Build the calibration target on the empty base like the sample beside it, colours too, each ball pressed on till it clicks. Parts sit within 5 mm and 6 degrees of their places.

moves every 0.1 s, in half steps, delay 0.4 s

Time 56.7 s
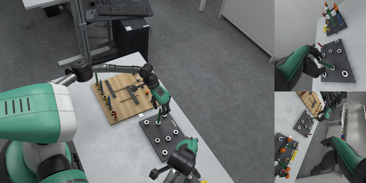C551 R553721350553585496486513598096t515488623i521606624m504606625r487607622l472604602e483698267 L532765437503600499428503570031t515476624i524430625m506430626r490459562l478460556e435735476

L500464500r500501501l501500501e503478500
L497438500r500501501
L495420504l501501501
L474430516
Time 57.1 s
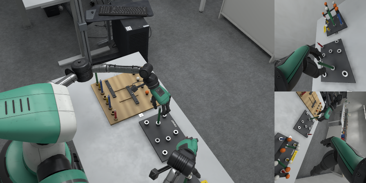C551 R553721350553585496486513598096t515488623i521606624m504606625r487607622l472604602e483698267 L532765437503600499428503570032t515477624i524430625m507430625r490459565l478460558e435735476

L442460540
L416492561
L403506569e404508553
L401510568500500503500
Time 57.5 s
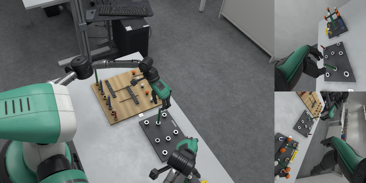C551 R553721350553585496486513598096t515488623i521606624m504606625r487607622l472604602e483698267 L531753438503600499428503570032t515477624i524430625m507430625r490460566l479461560e436730476

L402512566
L405512565
L404514567
L403512569500502503500
